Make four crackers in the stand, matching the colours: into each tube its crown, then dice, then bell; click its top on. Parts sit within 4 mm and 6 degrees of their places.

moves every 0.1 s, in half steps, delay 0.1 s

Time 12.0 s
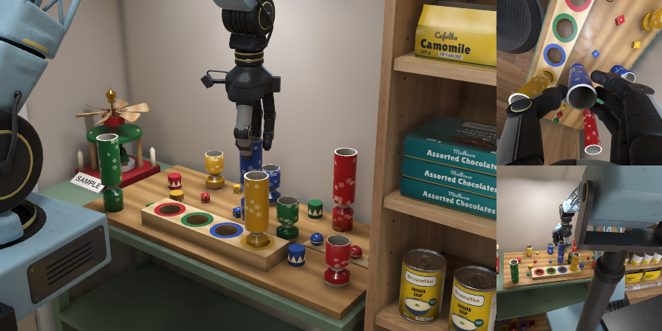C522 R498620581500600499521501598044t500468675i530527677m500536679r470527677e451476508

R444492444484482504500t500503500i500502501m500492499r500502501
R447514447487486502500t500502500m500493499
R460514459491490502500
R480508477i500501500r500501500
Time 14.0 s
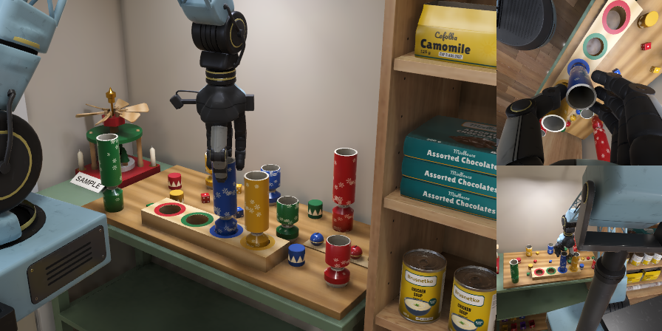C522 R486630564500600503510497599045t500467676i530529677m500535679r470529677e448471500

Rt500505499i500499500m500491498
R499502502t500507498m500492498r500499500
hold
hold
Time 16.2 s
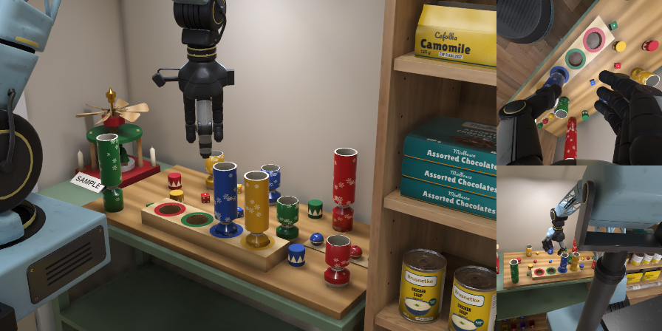C522 R472622586500600503486497599062t500457676i530541678m500542678r470541678e444473506

R436540596502468501500
R442552591502466501500
R446568582502466501500
R454582572502468501500
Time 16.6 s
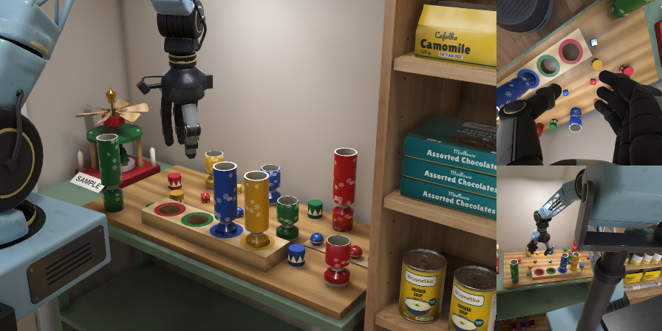C522 R462631603499600503466497594062t500457676i530541678m500542678r470541678e445480518

R463596556502472501500
R476604539504474501500
R487592521504480501500
R496568507502486501500
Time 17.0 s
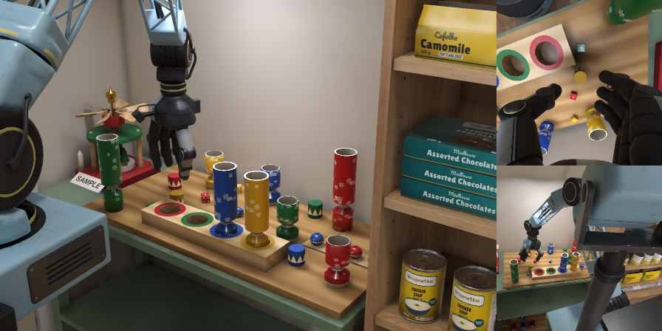C522 R454650614498600503448496585062t500457676i530541678m500542678r470541678e448494533

R500536500
R501514498502498501500
hold
hold
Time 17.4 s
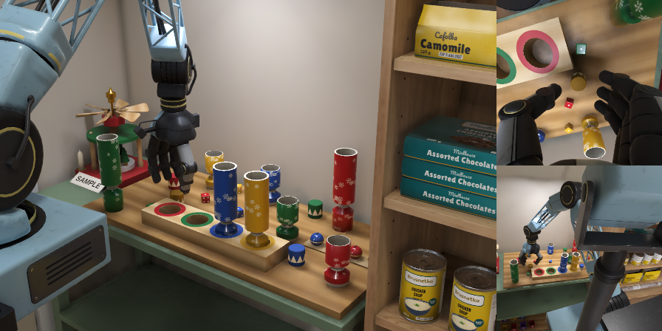C522 R454657614497600503444496583062t500457676i530541678m500542678r470541678e450500538

hold
hold
R500514500t500503500i500496500m500497500r500496500
R500530500t500507500i500493500m500493500r500493500
R501538498t500510500i500490500m500490500r500490500
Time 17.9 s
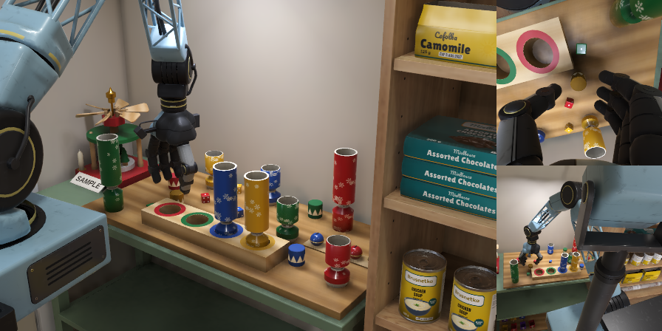C522 R454659614497600504444495583060t500458676i530540678m500540678r470540678e450502539

R501532498t500512500i500489500m500489500r500489500
R499524498t500512500i500488500m500489500r500488500
R498518499t500502500i500498500m500499500r500498500
R500510500t500505499i500497499m500497500r500497499
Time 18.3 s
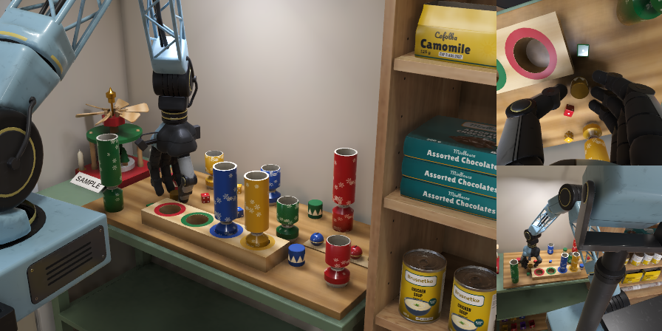C522 R454665614497600504444496583035t500470676i530527678m500528678r470527678e451505542

R500502500t500502500i500497500m500498500r500497500
Rt500504500m500495500
Rt500501500i500499500m500499500r500499500
Rt500504499i500499499m500499499r500499499
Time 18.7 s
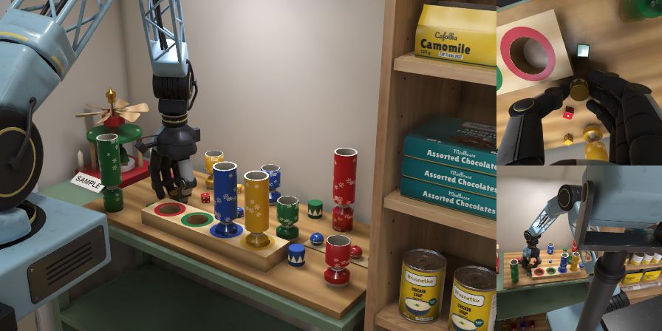C522 R454666614497600504444496583032t500472676i530524678m500527678r470524678e451505542

Rt500506498i500498499m500497499r500498499
Rt500506498
Rt500506498i500497499m500494499r500497499
R500496500
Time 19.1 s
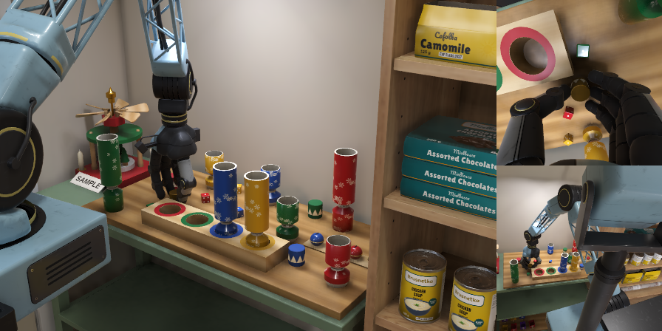C522 R454666614497600504444496583030t500474675i530523677m500528678r470523677e451505542

R501474498t500505499
R503446497i500499500m500493498r500499500
R509414490
R515396484
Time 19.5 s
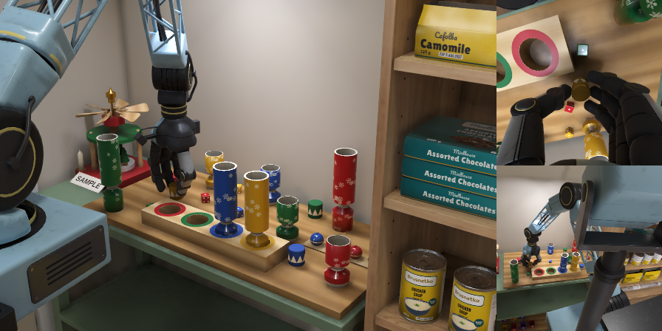C522 R455656613497600504444495583029t500475675i530521677m500528678r470521677e450499537

R526390470m500492498r500499500
R534394456i500499500
R546404443
R555414433
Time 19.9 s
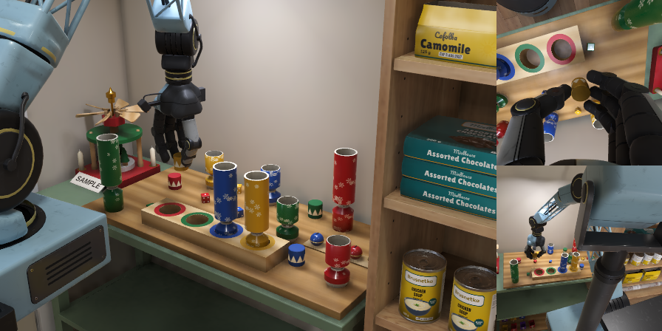C522 R461635605498600504444495583029t500475675i530520677m500528678r470520677e450484521

R562426424
R566436419
R570448412
R570456410
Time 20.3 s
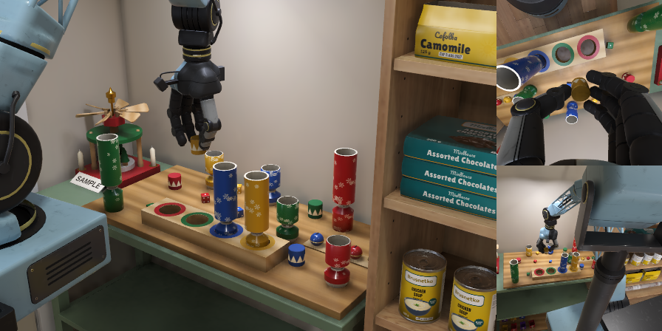C522 R474621588498600504444495583029t500475675i530520677m500528678r470520677e452474504

R573462409
R573464409
R573466409
R575470409
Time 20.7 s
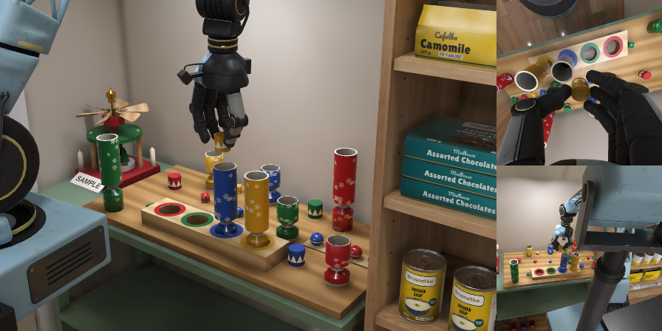C522 R489613569497600504444495583029t500475675i530520677m500528678r470520677e452468489

R573486409
R567504415
R547528441
R524544469
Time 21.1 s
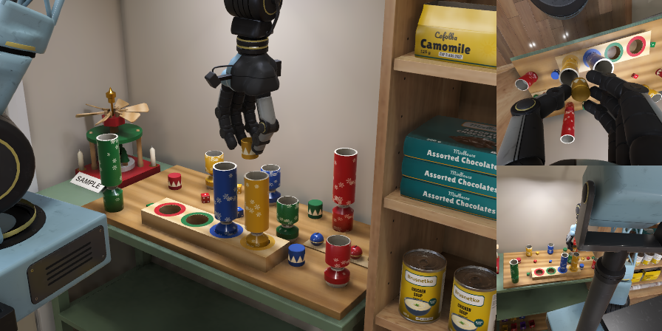C522 R502613553497600504444495583029t500475675i530520677m500528678r470520677e455467481

R507534492
hold
R498500499
hold
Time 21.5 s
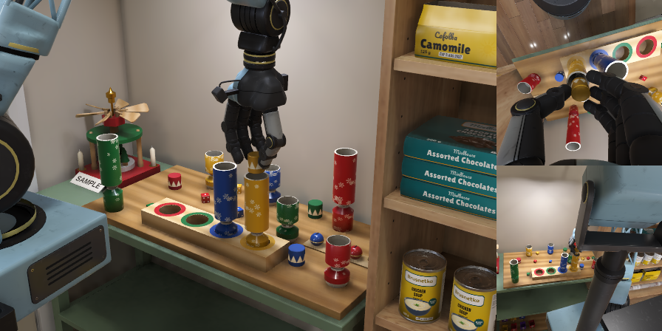C522 R503618551498600504444496583029t500475675i530520677m500528678r470520677e457468482

R500502500t500504499m500494498
R501510496t500501500m500498500
R500520494t500499500m500501500
R499524496i500501500r500501500
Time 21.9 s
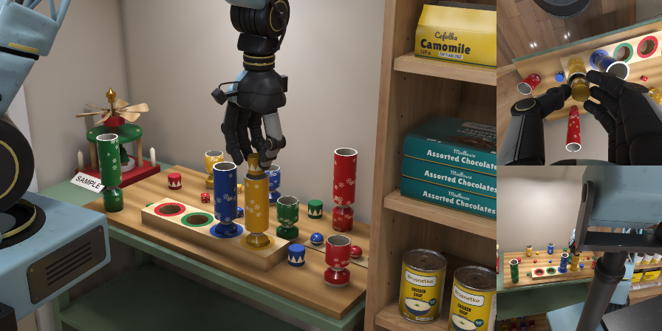C522 R503620551497600503444496583031t500474675i530520677m500528679r470520677e458469483

R499520498t500499500i500502500m500501500r500502500
R500512500t500499500
Rt500497500i500504500m500503500r500504500
Rt500493500i500509501m500506500r500509501
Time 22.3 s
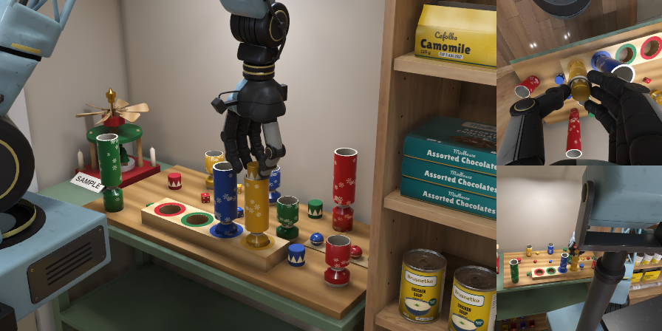C522 R503623551498600503444496583033t500473675i530521677m500530679r470521677e459470484

Rt500492500i500510501r500510501
Ri500508501r500508501
Ri500505500m500500499
Ri500503500r500503500
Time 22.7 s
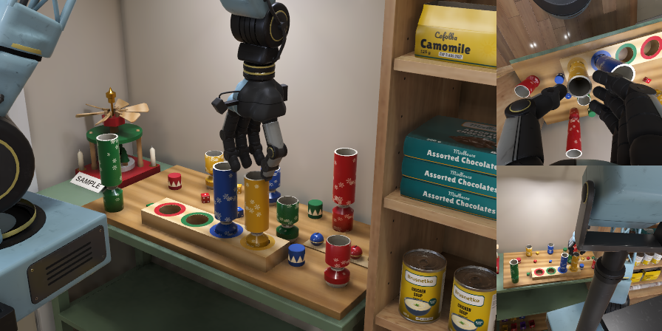C522 R503623551498600503444496583046t500465675i530532678m500535678r470532678e459470484

R502498501t500498500i500503500r500503500
R516492511t500495500i500505500m500504500r500506500
R535486523t500491500i500508500m500508500r500508500
R563488542t500489500i500510500m500510500r500510500
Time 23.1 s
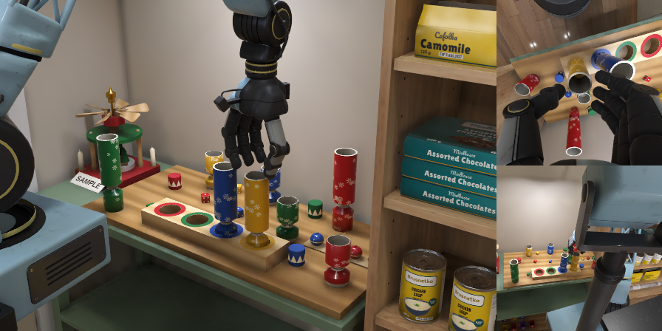C522 R506621553498600503444496583053t500461675i530537678m500537678r470537678e461470485

R585492557t500488500i500511500m500511500r500511500
R597494566t500490500i500509500m500509500r500509500
R599494567
R599492567501500498500
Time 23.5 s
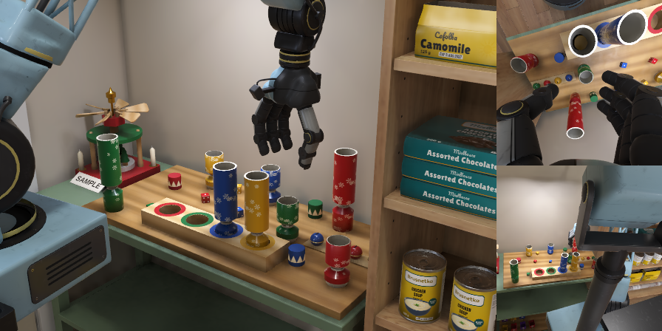C522 R525619565497600503444496583076t500450676i530548678m500548678r470548678e472479492

R599494569
R599496569
R592498563501500498500
R571510548
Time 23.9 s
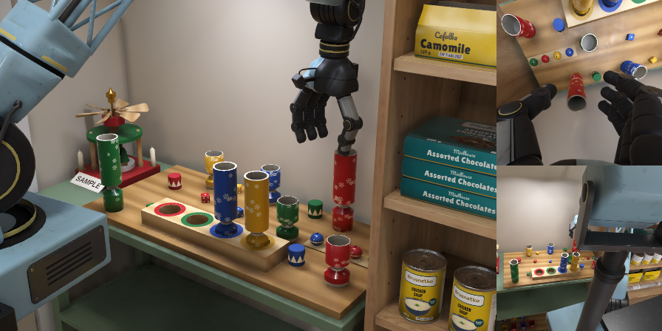C522 R545618579497600503444496583078t500448675i530549678m500549678r470549678e483492500

R547522533
R521518514
R507506504
hold
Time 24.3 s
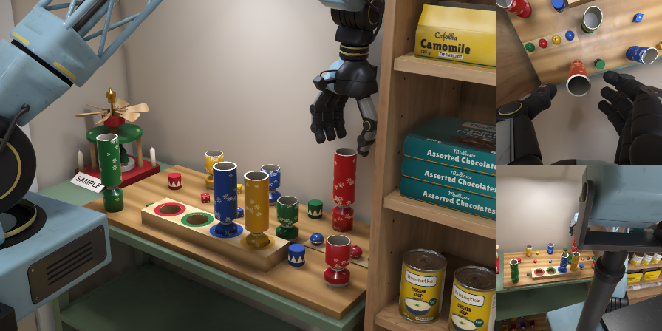C522 R552621583497600503444496583078t500448675i530549678m500549678r470549678e487498504

hold
R500518500t500502500i500498500m500498500r500498500
R501536498t500506500i500495500m500495500r500495500
R498544499t500509500i500491500m500491500r500491500
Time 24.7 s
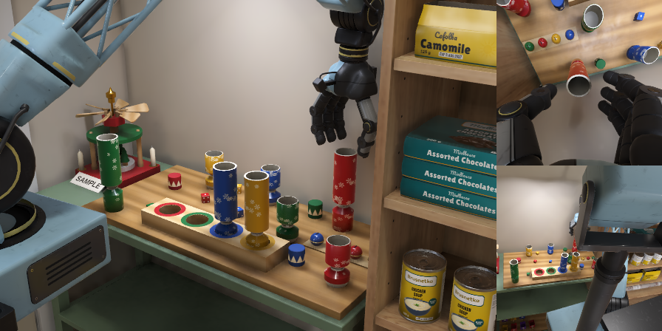C522 R552625583498600503444496583075t500450676i530547678m500547678r470547678e488499504

R500538500t500511500i500489500m500489500r500489500
R498530499t500512500i500489500m500489500r500489500
R500522500t500512500i500490500m500489500r500490500
R500510500t500502500i500499500m500499500r500499500
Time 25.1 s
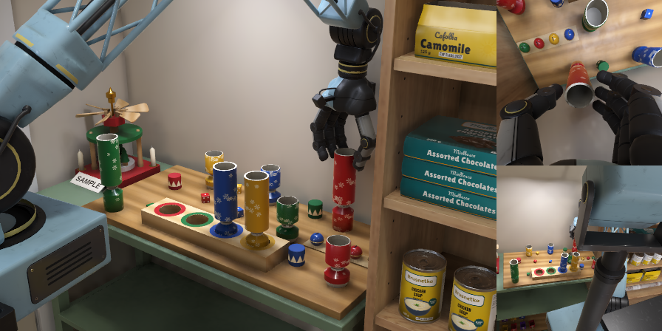C522 R552631583498600503444496583049t500462676i530535678m500535678r470535678e490502506

Rt500500501i500500501m500500501r500499500
Rt500499500i500498500r500497500
Rt500503500i500498500m500498500r500498500
Rt500508498i500497499m500496499r500497499
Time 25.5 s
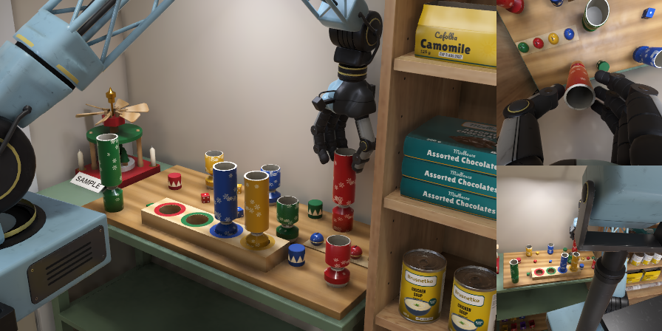C522 R552632583498600503444496583050t500463676i530533678m500535679r470533678e490502506

Rt500503500i500498500r500498500
Rt500501500i500499500m500498499r500499500
Rt500504499i500498500m500495499r500498500
R498498501t500509498i500496499m500494499r500497499
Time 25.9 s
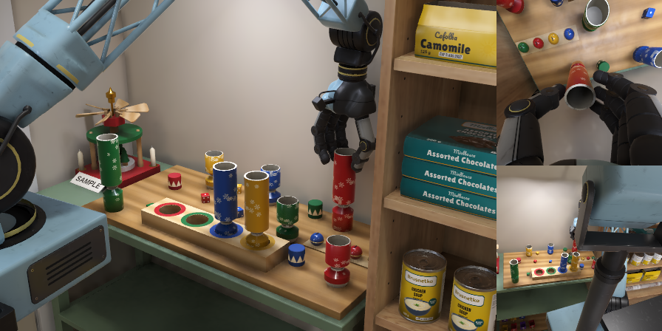C522 R552632583498600503444496583047t500465676i530531678m500534678r470531678e490502506

R482486503
R461472505498502499500t500509498i500496499m500492498r500496499
R429464508498504499500m500490498r500497500
R401464510496506499500i500498500
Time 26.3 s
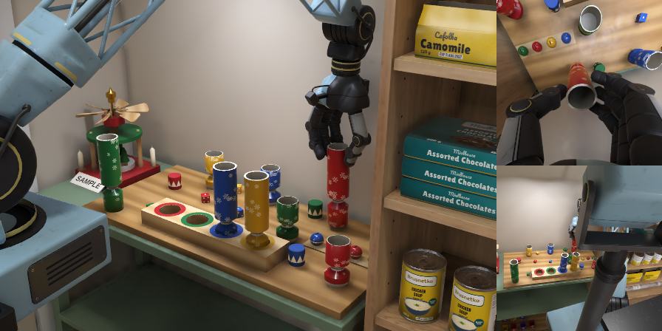C522 R544627584498600503445497583044t500468675i530527677m500535678r470527677e485497506

R386464512497506497500
R383462515497506497500t500506498m500491498
R383462513496508499500t500505499m500492499
R385462514496508499500t500504500i500501501r500501501
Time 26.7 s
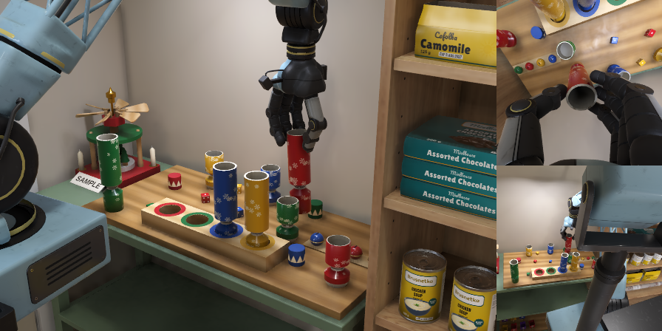C522 R523621586500600501448499586044t500468675i530526677m500535678r470526677e473488506

R385462514494508498500t500503500m500493499
R383462513494508498500t500502500
R385464514494508500500i500501500m500494499r500501500
R385462514496508501500t500502499i500502500r500502500
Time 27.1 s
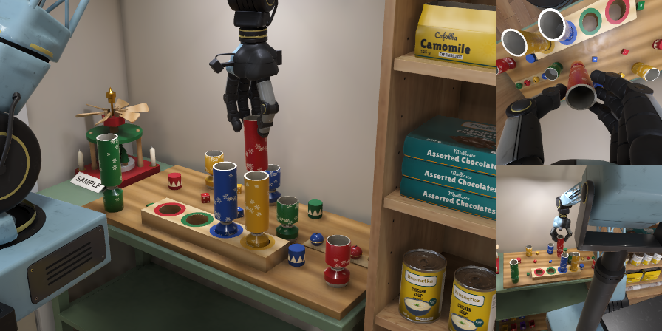C522 R499613589502600498454503589045t500467676i530527678m500535679r470527678e458479506

R385462514496508499500t500501499m500495499
R383462513496508499500
R383464513494508498500t500502500m500494499
R385466514494508500500t500506499i500499500m500493499r500498500
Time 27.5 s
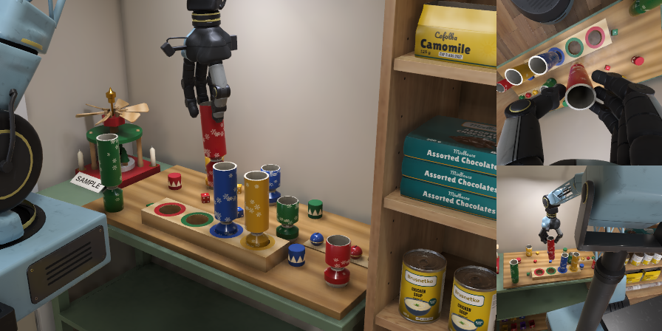C522 R475606592503600495459506591046t500466676i530529678m500535679r470529678e445473505

R385480514496508501500t500509498i500497499m500491498r500497499
R394500512496508499500t500510498r500497499
R431548509496506499500t500508498m500492498
R470588504496506501500t500505499m500493499r500500501
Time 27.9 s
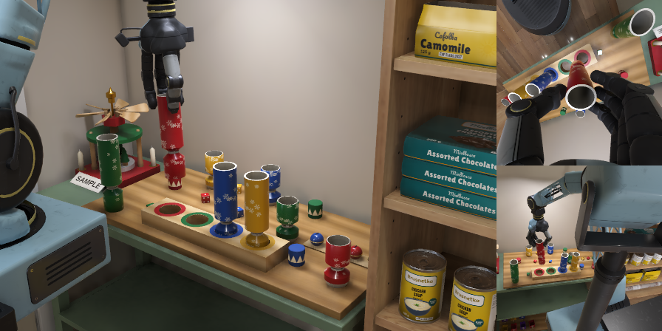C522 R453603595504600492464509593044t500467676i530527677m500535679r470526677e435470506

R498596501t500503500i500501501m500493499r500501501
R502572499500504500500t500502500i500502501m500494499r500502501
R499536498t500501500
R501512498500500500500r500502500
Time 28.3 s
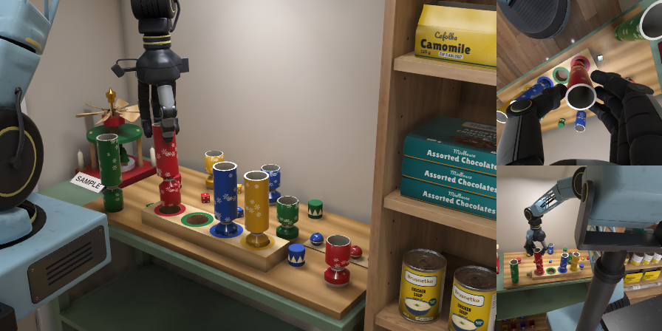C522 R451621595504599490468511594045t500466676i530528678m500535679r470527678e436476516

R502500501i500501500m500495499
Rt500501499
Ri500501500
Ri500501500
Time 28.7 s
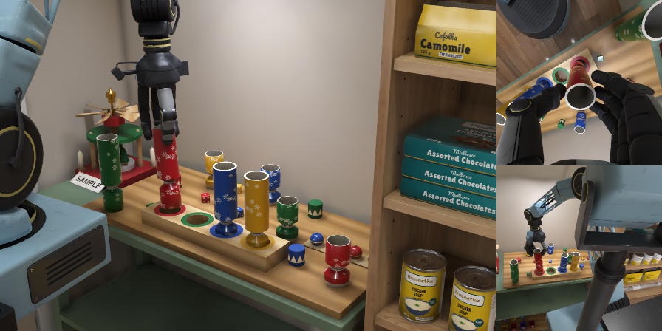C522 R451621595503599490467511594046t500465676i530529678m500535679r470529678e437476516

R500504500t500504499i500499500m500494499r500499500
R498510501t500508498i500498499m500493498r500498499
R496514505t500510498i500497499m500492498r500497499
R497508510t500509498
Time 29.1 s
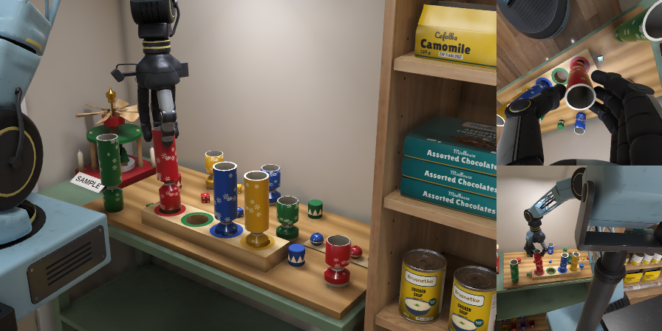C522 R451623596503599490467511594045t500467676i530527677m500535678r470527677e437477517

R498506508t500507499m500491498
R499508504t500505499m500492499
R502516494504500501500t500503500i500501501m500493499r500501501
R506524481512500503500t500502500i500502501m500494499
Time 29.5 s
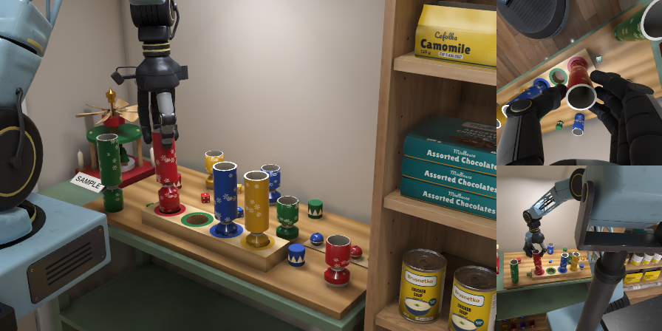C522 R451624597503599490467510594045t500467676i530526677m500535679r470526677e437478519

R509528469517500505500t500501500r500502501
R512528466519500508500
R509524476515500506500i500501500m500495499
R505518489t500501499r500501500
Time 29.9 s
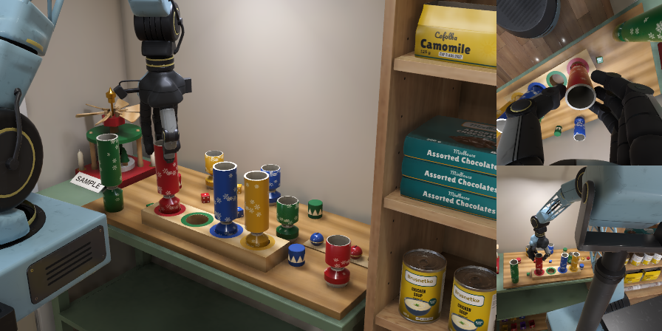C522 R453630591499600502467498594046t500466676i530528678m500535679r470528678e441476513

R501510498i500501500
Ri500501500r500501500
Rt500504500m500494499
Rt500507499i500498500m500493499r500498500
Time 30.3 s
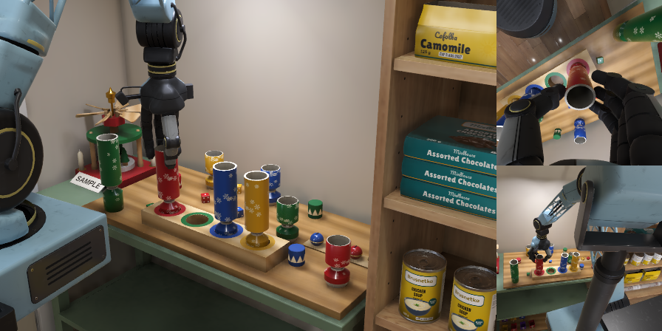C522 R453632591499600503467497594046t500465676i530529678m500534679r470529678e442476514

Rt500509498i500497499m500492498r500497499
Rt500504499i500499499m500496499r500499499
R500502500t500499500i500501500m500499500r500501500
Rt500498500i500503501m500500499r500503501
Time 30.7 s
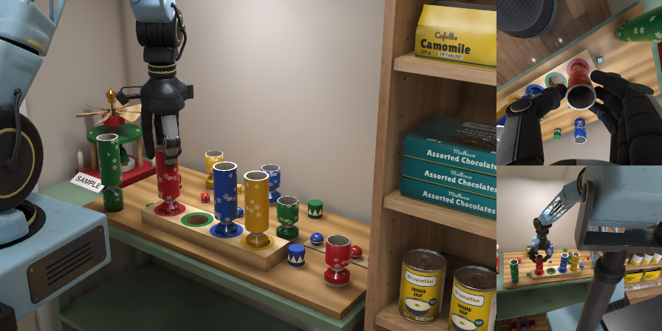C522 R453632591499600503467497594046t500466676i530527677m500535679r470527677e442476514

Rt500497500i500503501m500501500r500503501
Ri500503500r500503500
Rt500498500i500503500m500501500r500503500
Rt500495500i500506500m500504500r500506500
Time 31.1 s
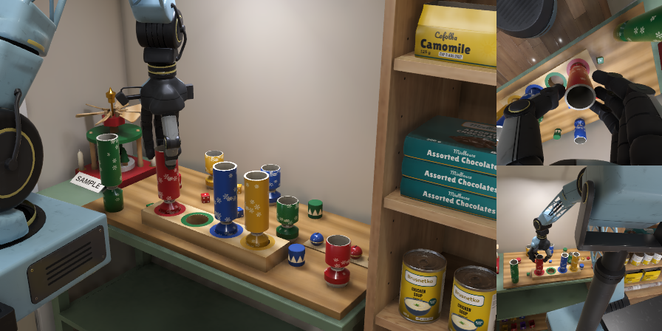C522 R453632591499600503467497594049t500464676i530530678m500536679r470530678e442476514

Rt500492500i500510500m500507500r500511500
Ri500509500
Rt500496500m500503500
R500486500
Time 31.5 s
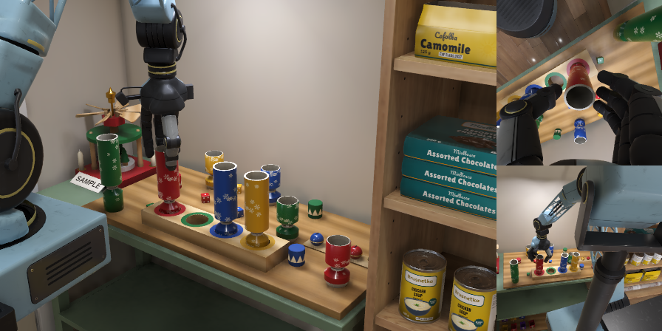C522 R453632591499600503467497594062t500457676i530540678m500542679r470540678e442476514

R499464502
R499442518500504500500
R498434549500508500500
R496448582500512500500
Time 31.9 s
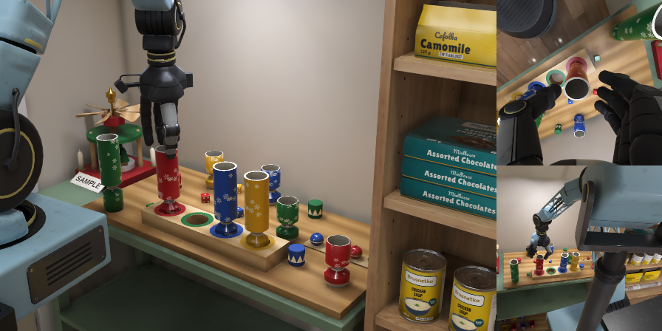C522 R453624593499600503469497595062t500457676i530541678m500542679r470541678e440474511

R492478604500514500500
R493504615500516500500
R492518619502516501500
R494534613502516499500m500499500
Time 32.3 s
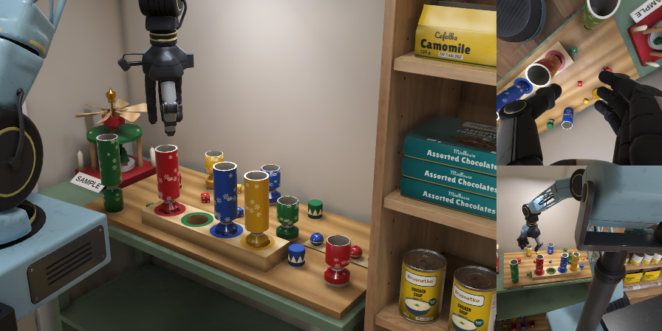C522 R451620618499600503480497598062t500457676i530541678m500542679r470541678e439483524

R493552602502516499500
R495574588502516499500
R495592572502516501500
R498604549502516499500
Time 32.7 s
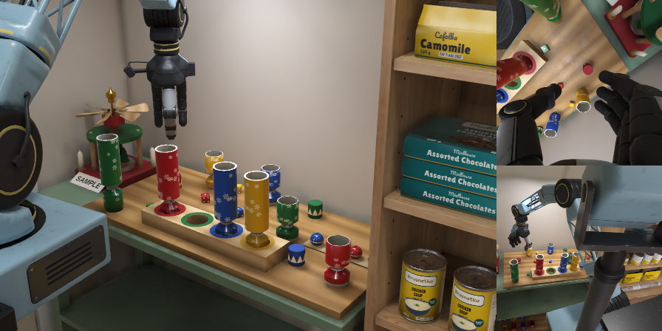C522 R450631635499600503490497599062t500457676i530541678m500541679r470541678e439494537

R499610533502516499500
R497600518504512499500
R500582506504508499500
R502552501502504499500
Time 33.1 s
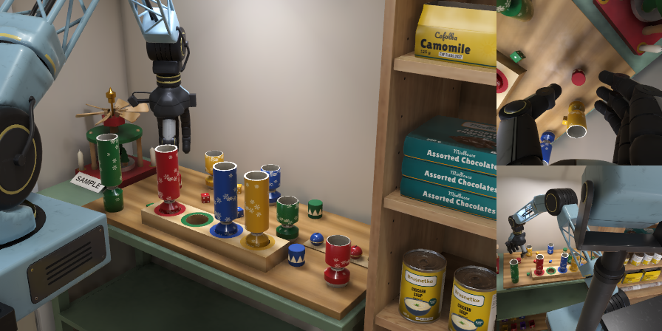C522 R450652641500600503500497600062t500457676i530541678m500541679r470541678e439509550

R501524498
hold
hold
hold
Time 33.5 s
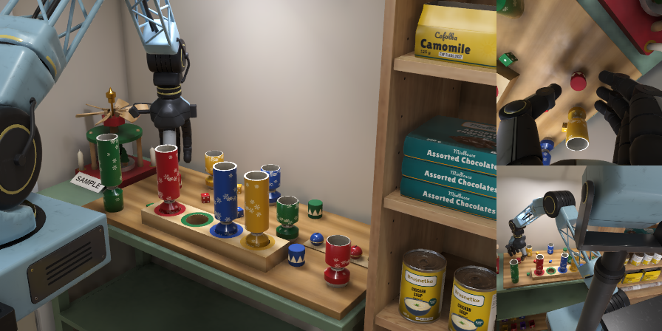C522 R450657641500600504501496600062t500456676i530541678m500541679r470541678e439513552

R498516499t500504500i500497500m500496500r500496500
R498530499t500507500i500493500m500492500r500493500
R499538498t500510500i500490500m500490500r500490500
R498532499t500512500i500489500m500489500r500489500
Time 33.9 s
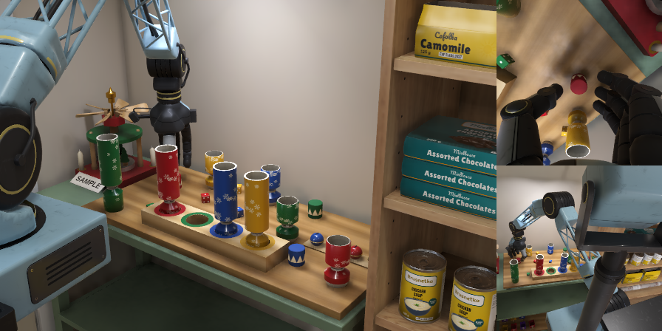C522 R450661641500600504501496600053t500460676i530537678m500536679r470537678e439514553

R499524498t500512500i500488500m500489500r500488500
R500518500t500505500i500495500m500494500r500495500
Rt500505500i500495500m500495500r500495500
R500502500t500503499i500499500m500498499r500499500
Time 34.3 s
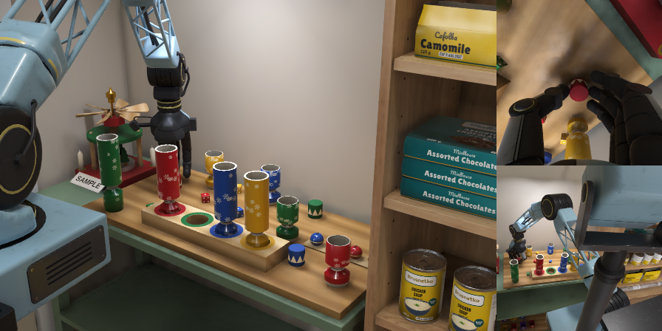C522 R449666641500600504501496600032t500471676i530526678m500526679r470526678e439518555

Rt500506498i500498499m500497498r500498499
Rt500507498i500498499m500495498r500497499
hold
Rt500506498i500498499m500493498
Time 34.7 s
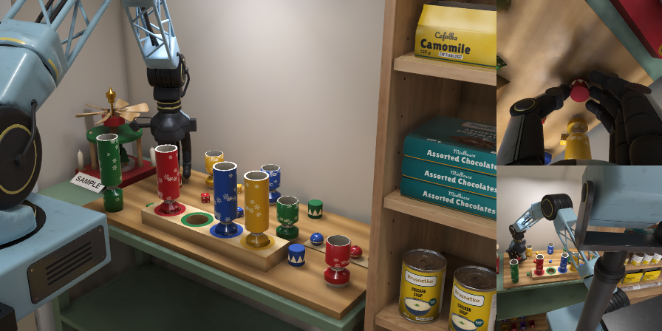C522 R449666641500600504501496600030t500474675i530523677m500527678r470523677e439518555

R500494500500502500500i500498500r500498500
R501476498500506500500m500492498
R501450496500512500500
R500420492500522500500
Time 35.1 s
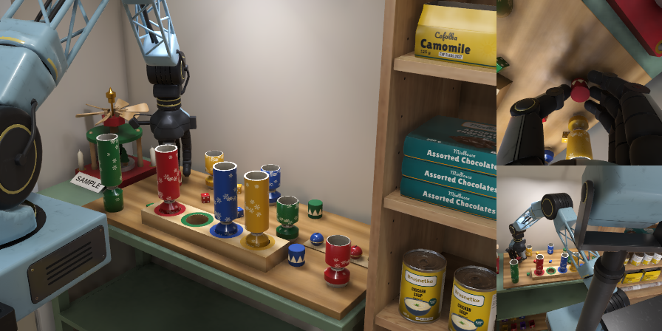C522 R449663641500600504504496600029t500474675i530522677m500527678r470521677e438517555

R501400484500534500500
R503390470500542500500
R505392456500548500500
R503402440500550500500
